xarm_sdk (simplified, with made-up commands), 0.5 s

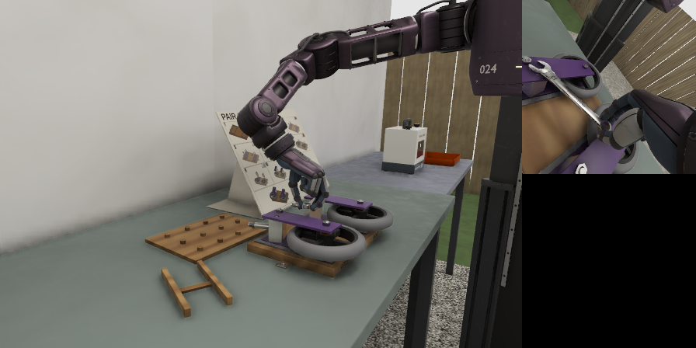R 455 -147 97, -3 2 -100, -79 61 3, 13, tips 13 26 104, 20 51 105, 6 51 105, -9 36 47, -18 35 42. Base. Camera 836 448 307, -41 -89 -21, -91 42 1
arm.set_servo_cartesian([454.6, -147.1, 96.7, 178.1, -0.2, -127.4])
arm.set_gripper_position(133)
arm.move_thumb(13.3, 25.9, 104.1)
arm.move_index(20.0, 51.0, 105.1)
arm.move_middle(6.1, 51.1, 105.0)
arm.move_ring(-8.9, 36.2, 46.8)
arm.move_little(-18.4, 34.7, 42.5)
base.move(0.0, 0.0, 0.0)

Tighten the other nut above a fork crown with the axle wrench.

arm.set_servo_cartesian([450.5, -155.0, 97.3, 178.1, -0.1, -127.4])
arm.set_gripper_position(6)
arm.move_thumb(15.2, 42.8, 98.1)
arm.move_index(18.5, 41.6, 101.7)
arm.move_middle(4.7, 43.9, 101.7)
arm.move_ring(-9.1, 36.5, 46.7)
arm.move_little(-18.1, 34.7, 42.5)
base.move(0.1, 0.1, 0.0)
